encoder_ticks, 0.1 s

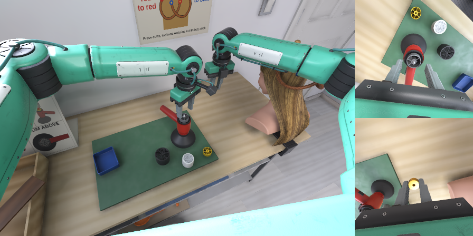R joints 89 40 -93 80 -90 86 -149, 689 -271 196, -1 0 -100, 15 -99 0, 23. L joints 96 3 -101 83 -83 80 117, 558 -108 204, -1 0 -100, -61 79 1, 53. Torso joints 631. Base. Head -9 49. Camera 133 -14 668, 64 -10 -76, -15 -99 0
3061,2502,985,2958,1024,3027,357,23,3135,2078,901,2997,1104,2961,3384,53,631,0,0,2048,1950,2608

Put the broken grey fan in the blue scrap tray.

3061,2502,985,2957,1024,3027,356,17,3119,2079,889,2993,1092,2947,3382,53,631,0,0,2048,1949,2608
